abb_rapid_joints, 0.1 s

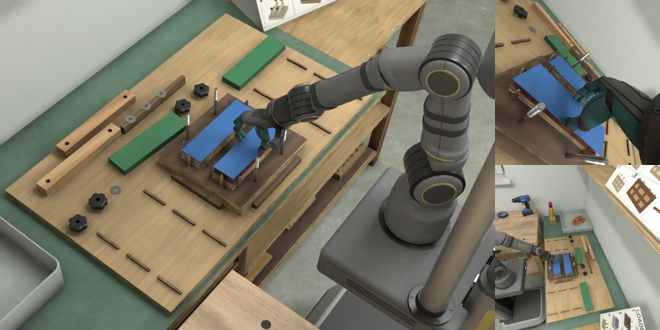R joints -38 1 -27 136 -48 8 57, 436 64 103, 1 1 -100, 100 -1 1, 40, tips 13 14 104, 17 66 105, 4 69 105. Torso joints 495. Base. Camera -124 963 1326, 34 -53 -78, -80 -59 6
MoveAbsJ [-37.8,1.4,-27.3,136.5,-47.7,8.0,56.9], vmax, fine, tool0;
g_MoveTo 40.4;
Set_thumb [12.5,14.4,104.3];
Set_index [17.4,66.3,105.1];
Set_middle [3.7,68.6,104.9];
Set_torso [494.7];
Set_base [0.0,0.0,0.0];

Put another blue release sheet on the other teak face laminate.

MoveAbsJ [-39.5,3.1,-29.1,136.9,-55.7,6.3,65.6], vmax, fine, tool0;
g_MoveTo 25.5;
Set_thumb [13.3,24.2,102.8];
Set_index [17.4,61.6,104.6];
Set_middle [3.7,64.9,104.3];
